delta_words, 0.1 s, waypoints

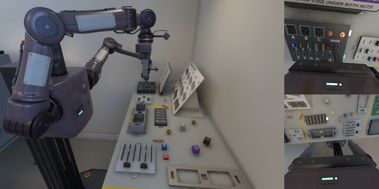R 15 181 652, 0 100 0, -9 0 -100, 110. L 32 477 1193, 0 100 1, -8 1 -100, 14. Base. Camera 536, -1 43 90, 100 2 0

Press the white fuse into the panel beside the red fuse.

R right 0 tipaway 0 L left 3 up 6 near 16 tipaway 0 B500500500
